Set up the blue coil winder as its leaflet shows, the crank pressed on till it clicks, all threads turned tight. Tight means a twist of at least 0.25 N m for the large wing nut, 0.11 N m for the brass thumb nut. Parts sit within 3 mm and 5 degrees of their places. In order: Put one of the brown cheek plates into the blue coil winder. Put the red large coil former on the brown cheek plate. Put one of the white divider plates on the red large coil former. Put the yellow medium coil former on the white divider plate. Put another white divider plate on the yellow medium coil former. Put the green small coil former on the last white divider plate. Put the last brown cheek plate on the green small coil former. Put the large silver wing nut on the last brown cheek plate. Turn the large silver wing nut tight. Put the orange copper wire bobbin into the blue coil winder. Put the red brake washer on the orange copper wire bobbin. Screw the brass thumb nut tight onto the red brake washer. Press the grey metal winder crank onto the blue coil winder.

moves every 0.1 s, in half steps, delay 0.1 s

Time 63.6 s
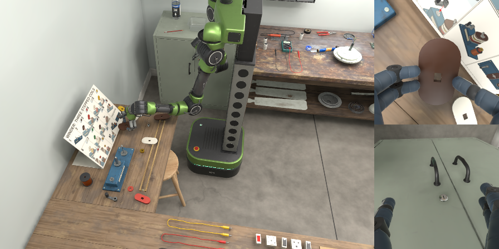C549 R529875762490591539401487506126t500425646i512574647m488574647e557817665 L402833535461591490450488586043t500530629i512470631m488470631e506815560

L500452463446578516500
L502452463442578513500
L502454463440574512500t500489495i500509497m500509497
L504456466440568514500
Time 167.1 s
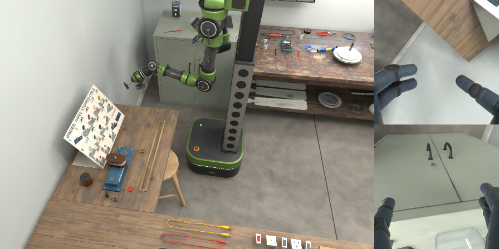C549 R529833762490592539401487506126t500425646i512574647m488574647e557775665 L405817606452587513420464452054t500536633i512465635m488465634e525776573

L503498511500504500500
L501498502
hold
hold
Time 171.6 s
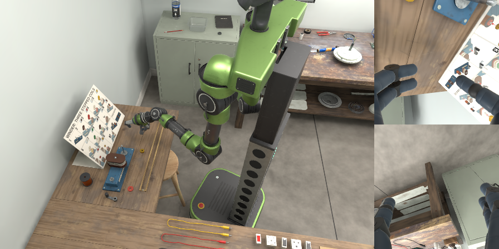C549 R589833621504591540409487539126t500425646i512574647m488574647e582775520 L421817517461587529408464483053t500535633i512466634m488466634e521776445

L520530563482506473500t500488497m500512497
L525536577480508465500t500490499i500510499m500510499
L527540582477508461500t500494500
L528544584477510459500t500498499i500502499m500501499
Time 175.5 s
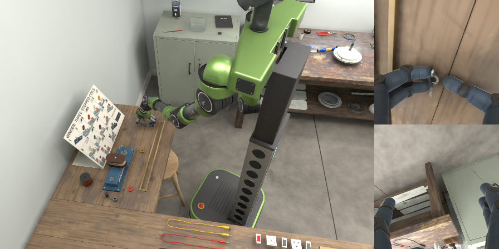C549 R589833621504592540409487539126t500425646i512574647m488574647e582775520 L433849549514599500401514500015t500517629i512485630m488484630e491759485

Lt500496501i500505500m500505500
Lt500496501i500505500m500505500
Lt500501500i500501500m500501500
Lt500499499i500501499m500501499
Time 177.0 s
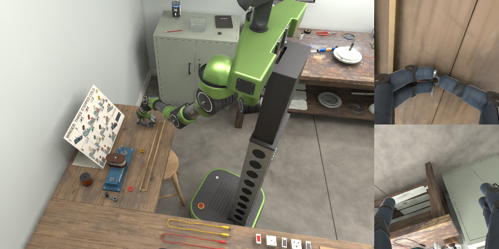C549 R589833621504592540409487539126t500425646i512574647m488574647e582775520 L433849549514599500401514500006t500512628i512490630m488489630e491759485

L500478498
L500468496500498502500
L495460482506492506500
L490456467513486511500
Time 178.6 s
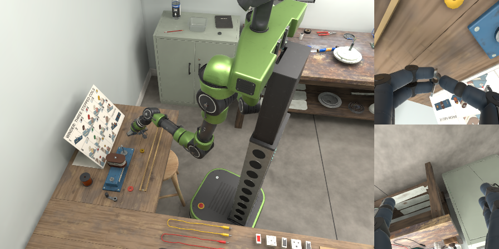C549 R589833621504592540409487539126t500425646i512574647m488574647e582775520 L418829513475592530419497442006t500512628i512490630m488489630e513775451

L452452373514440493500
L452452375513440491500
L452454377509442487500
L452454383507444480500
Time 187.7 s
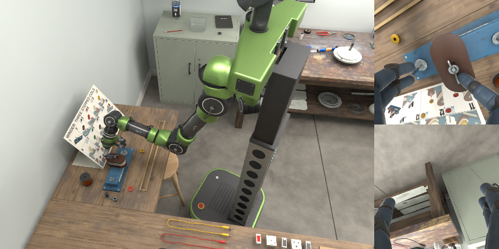C549 R589833621504591540409487539126t500425646i512574647m488574647e582775520 L400815477509599510437514423067t500544641i512460641m488459641e487767455

L564498530
L567498490
L555498456t500496500
L522500434t500496500
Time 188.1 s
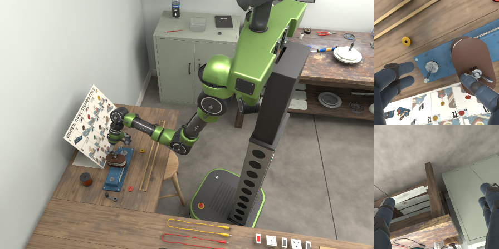C549 R589833621504592540409487539126t500425646i512574647m488574647e582775520 L408815478508599511436513424066t500543640i512460641m488459641e494770453

L487502431t500497500
L453502453
L435502484t500502500
L439502524t500504500
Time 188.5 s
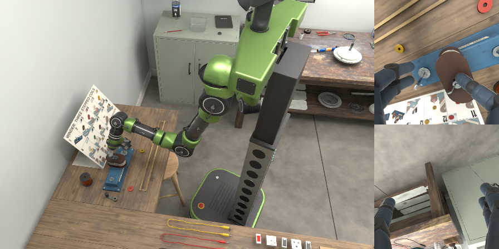C549 R589833621504591540409487539126t500425646i512574647m488574647e582775520 L404815470509599511437514424060t500537640i512460641m488459641e492770452

L461500553t500505500
L500498564t500504500
L538498558t500502500
L564498528
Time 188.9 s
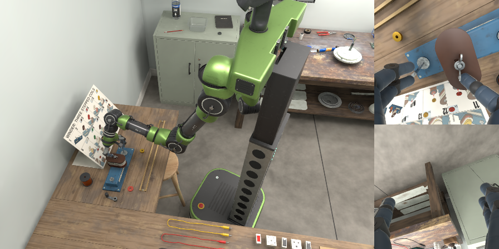C549 R589833621504591540409487539126t500425646i512574647m488574647e582775520 L401815478509599510437514423068t500545640i512460641m488459641e488768455

L572498493t500498500
L553500456t500496500
L526500434t500495500
L488502433t500496500
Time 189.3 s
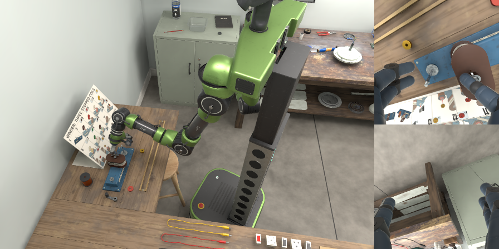C549 R589833621504592540409487539126t500425646i512574647m488574647e582775520 L409815476508599511436513424064t500540640i512460641m488459641e496771452

L454502447
L445502480
L448502507t500504501
L467500518t500505501
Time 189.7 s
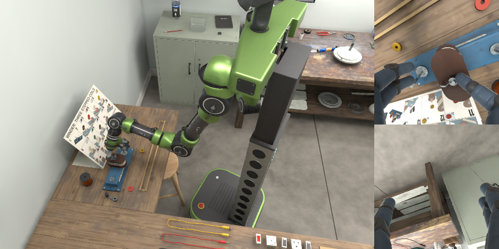C549 R589833621504591540409487539126t500425646i512574647m488574647e582775520 L402816471509599511437514424062t500539640i512460641m488459641e490769452

hold
Lt500503500
hold
hold
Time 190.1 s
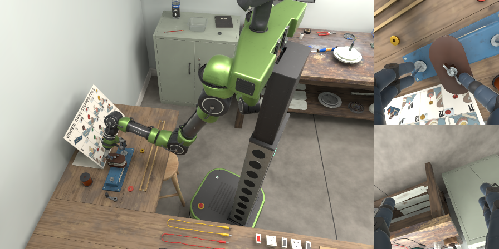C549 R589833621504591540409487539126t500425646i512574647m488574647e582775520 L401816472509599511437514423066t500543640i512460641m488459641e488768453

hold
Lt500499500
L500498504t500498500
L499498508
L499498512t500497500
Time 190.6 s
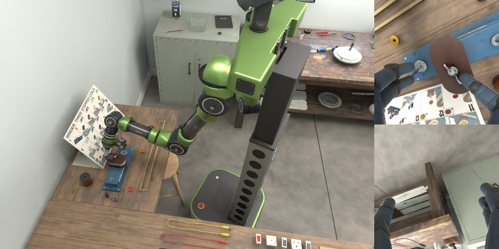C549 R589833621504591540409487539126t500425646i512574647m488574647e582775520 L400816473509599511437514423066t500543640i512460641m488459641e488768453

L499498514
L501498514
L501498516
L503498516t500497499
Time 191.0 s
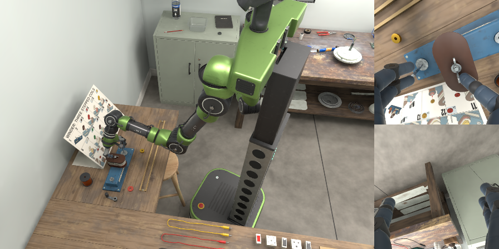C549 R589833621504591540409487539126t500425646i512574647m488574647e582775520 L400816475509599511437514424066t500542641i512460641m488459641e488768454

L505498516
L507498514
L509498513t500496500
L511498511t500496500
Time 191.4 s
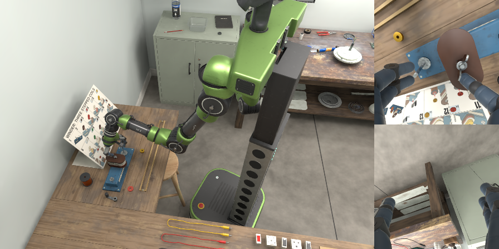C549 R589833621504591540409487539126t500425646i512574647m488574647e582775520 L400815477509599511437514424066t500542640i512460641m488459641e488768455

L513500511
L515500511
L517500511
L519500511t500493499
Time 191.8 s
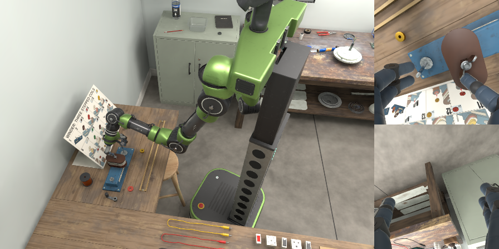C549 R589833621504591540409487539126t500425646i512574647m488574647e582775520 L401815478508599510437513424068t500545640i512460641m488459641e488768455

L521500509
L522500507t500490499
L524500504t500489499
L524502502t500487499
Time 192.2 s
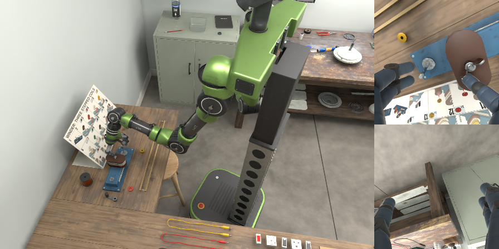C549 R589833621504591540409487539126t500425646i512574647m488574647e582775520 L403815479508599511436513424070t500547640i512460641m488459641e490769455

L526502500t500486499
L528502498t500485499
L530502496t500484499
L532502494t500483499
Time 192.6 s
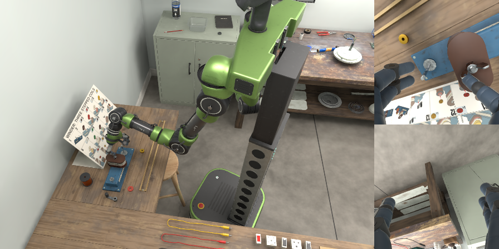C549 R589833621504591540409487539126t500425646i512574647m488574647e582775520 L404815479507599511435513425070t500547640i512460641m488459641e492769455

L532502492t500482498
Lt500481498
Lt500480498
Lt500479498
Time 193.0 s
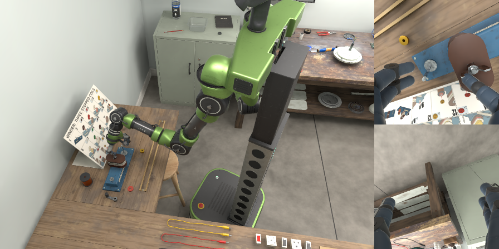C549 R588833621504591540409487539126t500425646i512574647m488574647e582775520 L405815479507599511434513426069t500546640i512460641m488459641e493770454

Lt500478497
Lt500478497
Lt500477496
Lt500480502i500496505m500497505
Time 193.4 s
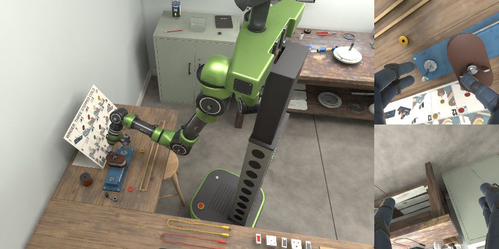C549 R588833621504591540409487539126t500425646i512574647m488574647e582775520 L405815479507599511434513426068t500544641i512460641m488459642e493770454

L520502501t500480504
L514502507t500480504
L509502507t500480503
L503498508
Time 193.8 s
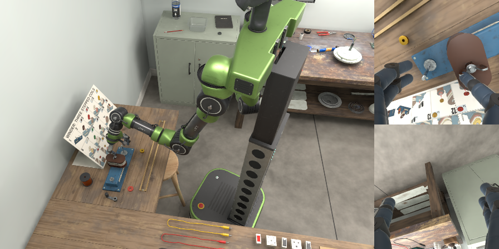C549 R589833621504591540409487539126t500425646i512574647m488574647e582775520 L404814479507599510435512425071t500544646i512456646m488456646e492769454

L504484506t500481500
L504470502t500484498
L491464485502492506500t500488498
L472468464503490518500t500499498
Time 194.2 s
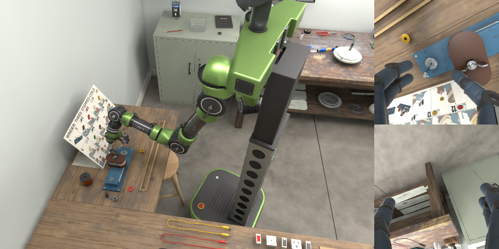C549 R589833621504591540409487539126t500425646i512574647m488574647e582775520 L404811479508599511436513424055t500528646i512456646m488456646e490769455

L444480444506486530500t500513499
L425490427508484536500t500516499
L408496414509482540500t500513499
L400500406509480540500t500508500
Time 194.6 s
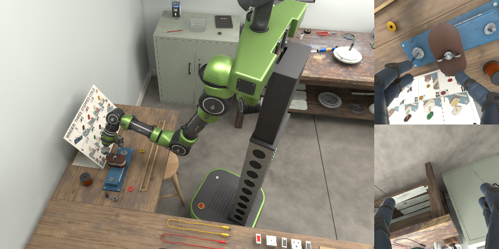C549 R589833621504591540409487539126t500425646i512574647m488574647e582775520 L393809470490598515441506420068t500541645i512456646m488456646e490769452

L397514402509478540500
L400530404511478539500
L406554408510478537500
L414572415512480537500
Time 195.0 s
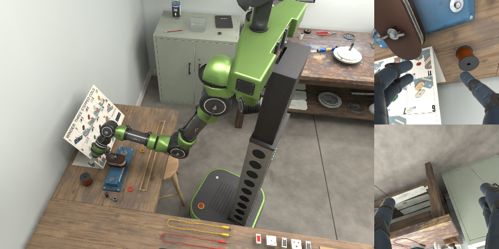C549 R589833621504591540409487539126t500425646i512574647m488574647e582775520 L374814453466592518451499413072t500545645i512456646m488456646e487768447

L427582429512482531500
L440584440512486525500
L455574457509490515500
L470564470506492506500
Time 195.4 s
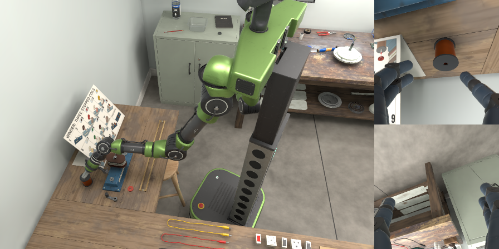C549 R589833621504591540409487539126t500425646i512574647m488574647e582775520 L365825445454587520458498409072t500545645i512456646m488456646e483767444

L485542483
hold
hold
hold
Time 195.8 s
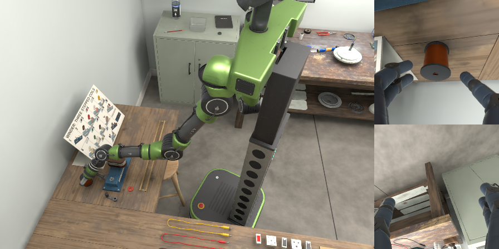C549 R589833621504591540409487539126t500425646i512574647m488574647e582775520 L362831443454586520460500408072t500545645i512456646m488456646e480765443

hold
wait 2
L492514507500500498500
L483532511
L473548514
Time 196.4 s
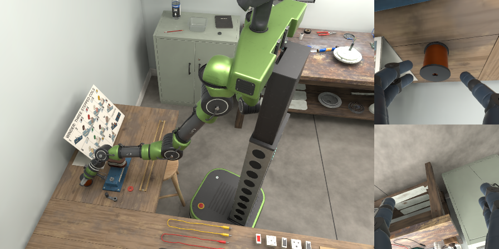C549 R589833621504591540409487539126t500425646i512574647m488574647e582775520 L362832443454586520460500408072t500545645i512456646m488456646e478764444

L471554514
L475550512
L483538511
L490522507500502500500
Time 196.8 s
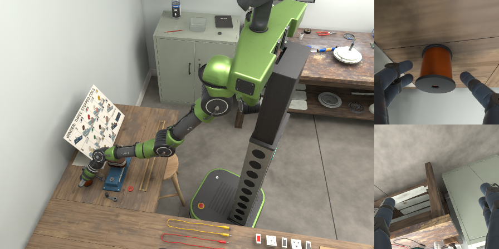C549 R589833621504591540409487539126t500425646i512574647m488574647e582775520 L357840445454587520460500408072t500545645i512456646m488456646e468757445

hold
L500502502
hold
hold
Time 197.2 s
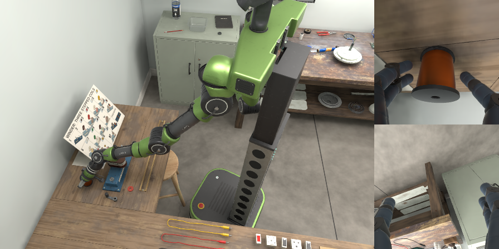C549 R589833621504591540409487539126t500425646i512574647m488574647e582775520 L356842446455587520459500409072t500545645i512456646m488456646e466756445

hold
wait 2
L504496500
L504494500
hold
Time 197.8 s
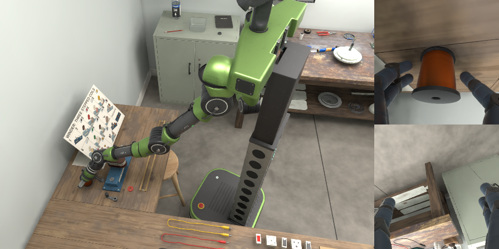C549 R589833621504591540409487539126t500425646i512574647m488574647e582775520 L356842446455587520459500409072t500545645i512456646m488456646e466756445

hold
hold
hold
Lt500492490i500509489m500508489
Lt500488484i500512484m500512484
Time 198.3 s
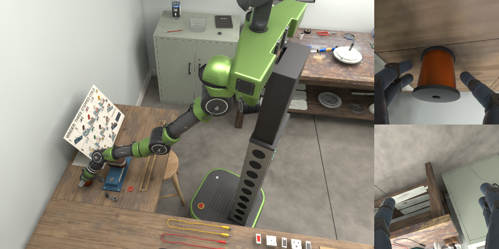C549 R589833621504591540409487539126t500425646i512574647m488574647e582775520 L356842446455587520459500409062t500541641i512462642m488462642e467756445

Lt500488485i500511486m500511486
Lt500489491i500510492m500510492
Lt500501500i500499500m500499500
Lt500498501i500501501m500500501
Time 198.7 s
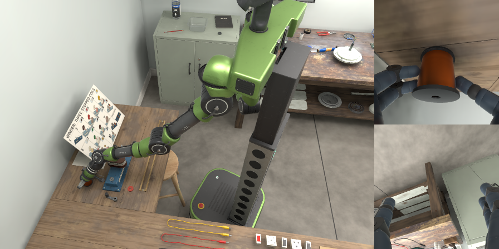C549 R589833621504591540409487539126t500425646i512574647m488574647e582775520 L356842446455587520459500409046t500533631i512470632m488470632e467756445

Lt500492498i500504499m500504499
Lt500485493i500510496m500510496
hold
Lt500484492i500514495m500513495
hold
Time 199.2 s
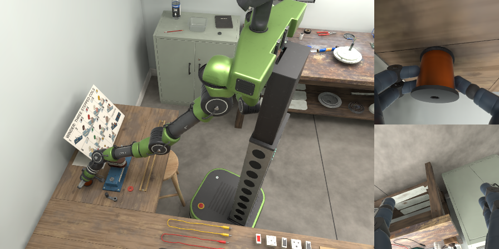C549 R589833621504591540409487539126t500425646i512574647m488574647e582775520 L356842446455587521459500409042t500529630i512470631m488471631e467756445

hold
L502494500
L502492500
L502488500
L502484500
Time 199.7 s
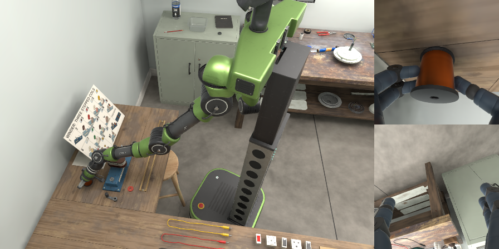C549 R589833621504591540409487539126t500425646i512574647m488574647e582775520 L356842446455587521459500409042t500529629i512470631m488471631e467756445

L502474500
L504464500
L509444507500496500500
L519422517500492500500
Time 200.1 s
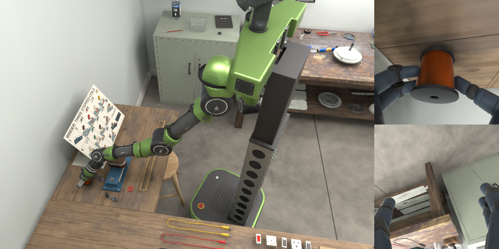C549 R589833621504591540409487539126t500425646i512574647m488574647e582775520 L356838446455587520460500409042t500529629i512470631m488471631e470758445

L532400530500484498500
L543384543500478498500
L556378556500474498500
L569382570500472498500
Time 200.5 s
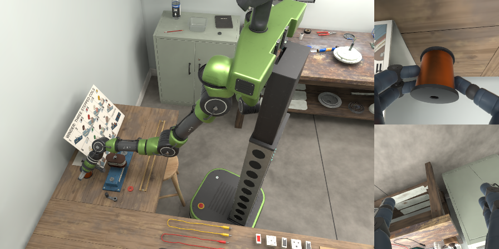C549 R589833621504591540409487539126t500425646i512574647m488574647e582775520 L362822451453587515469500405042t500529629i512470631m488471631e479764448

L584400583500470498500
L594422594500470498500
L603452604500470498500
L607474607500470500500
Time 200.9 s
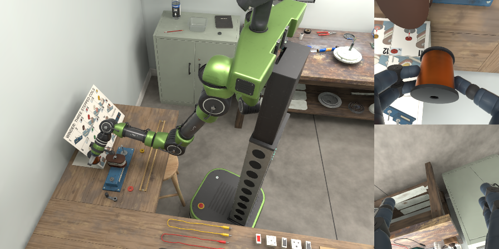C549 R589833621504591540409487539126t500425646i512574647m488574647e582775520 L375809465452587508484500401042t500529629i512470631m488471631e487768453

L609494609500470500500
L607506609500470500500
L599516600500472500500
L588526588500474502500t500486494i500515494m500513495
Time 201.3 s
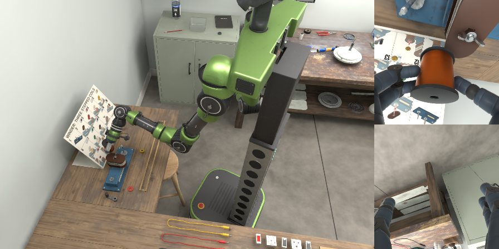C549 R589833621504591540409487539126t500425646i512574647m488574647e582775520 L391809482451587500500500400042t500529629i512470631m488471631e494770458

L571534568500480502500
L551536547500486502500
L530526526500492500500
L515514511
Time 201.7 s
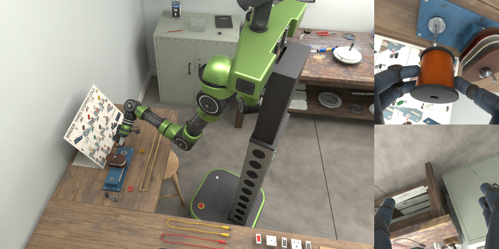C549 R589833621504592540409487539126t500425646i512574647m488574647e582775520 L400815491450587496510500400042t500529630i512471631m488471631e497770461

hold
hold
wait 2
L504498500502500498500
L504502500504498498500
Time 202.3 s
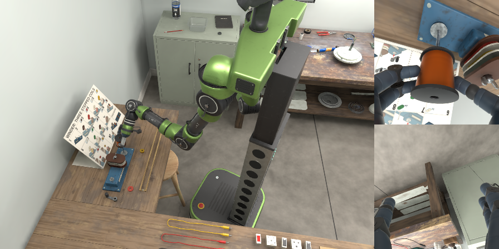C549 R589833621504592540409487539126t500425646i512574647m488574647e582775520 L401816491451587495510500401042t500529630i512471631m488471631e497770461

L504508500506498496500
L504510498
L504510498
L504510498
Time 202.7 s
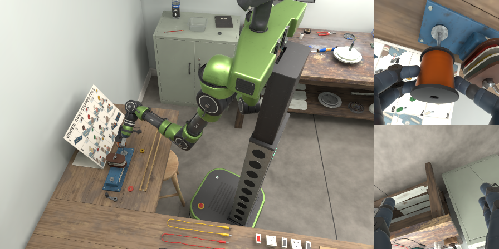C549 R589833621504592540409487539126t500425646i512574647m488574647e582775520 L401817491452588497511503401042t500529630i512471631m488471631e497770461

L502512500
L502512500
L502512500
L504512500
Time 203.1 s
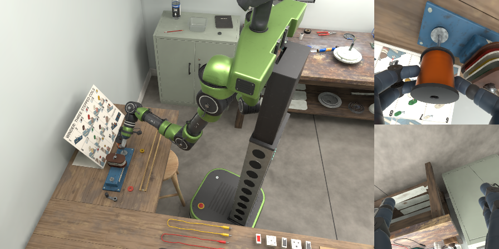C549 R589833621504592540409487539126t500425646i512574647m488574647e582775520 L401820491452588497511503401042t500529630i512471631m488471631e497770461

L504512500
L504512500
L504510500
L502510500
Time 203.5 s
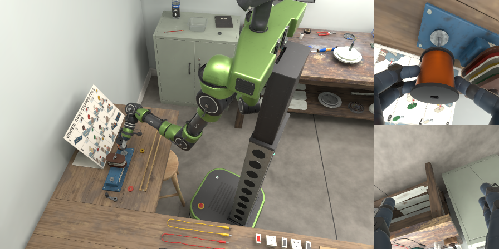C549 R589833621504592540409487539126t500425646i512574647m488574647e582775520 L401822491452588497511503401042t500529630i512471631m488471631e497770461

L502512500i500515492
L504512500
L504512498
L504510498
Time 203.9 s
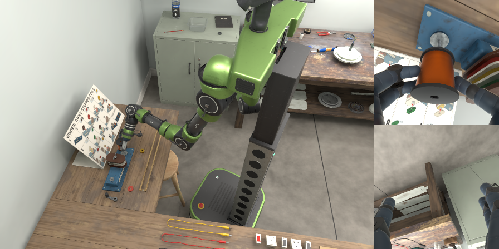C549 R589833621504592540409487539126t500425646i512574647m488574647e582775520 L401825492452588497511503401042t500530630i512471631m488471631e497770461

L504512498
L504512500
L504512500
L504512500
